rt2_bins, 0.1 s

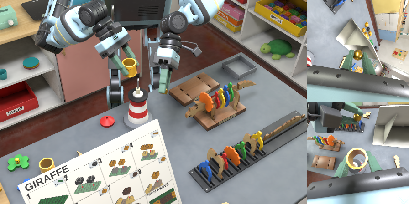R 596 -53 294, 44 51 -74, 75 -66 -1, 46. L 704 45 286, 68 -21 -70, 61 -35 71, 24. Base. Camera 1559 -94 1064, -72 9 -69, 11 99 2

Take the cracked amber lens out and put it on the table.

0 135 122 116 128 128 125 164 128 128 128 128 128 128 255 128 128 128
